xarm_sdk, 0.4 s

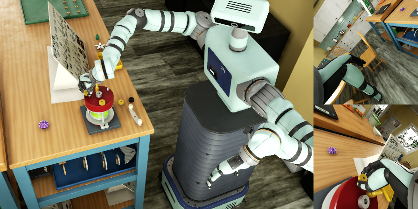R 628 -140 156, 0 0 -100, 44 -90 0, 19, tips 16 26 104, 21 57 105, 5 58 105. L 357 450 248, 0 0 -100, -100 0 0, 81, tips 13 10 103, 18 -89 104, 3 -90 105. Base. Camera 840 877 1188, -32 -61 -73, -92 39 8
right.set_servo_cartesian([628.4, -140.3, 156.4, -179.8, 0.0, 25.9])
right.set_gripper_position(205)
right.move_thumb(16.5, 25.7, 103.9)
right.move_index(21.0, 57.4, 105.4)
right.move_middle(5.1, 58.0, 104.7)
left.set_servo_cartesian([356.6, 449.6, 247.5, 179.9, -0.1, -90.0])
left.set_gripper_position(850)
left.move_thumb(12.7, 10.3, 103.3)
left.move_index(17.8, -89.0, 104.3)
left.move_middle(3.4, -89.5, 105.3)
base.move(0.0, 0.0, 0.0)

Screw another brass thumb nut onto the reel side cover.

right.set_servo_cartesian([626.7, -144.3, 155.7, -179.5, 0.1, 75.6])
right.set_gripper_position(216)
right.move_thumb(14.4, 25.6, 103.3)
right.move_index(20.0, 57.8, 104.4)
right.move_middle(5.1, 58.2, 105.2)
left.set_servo_cartesian([355.5, 447.5, 248.9, 179.9, 0.0, -89.9])
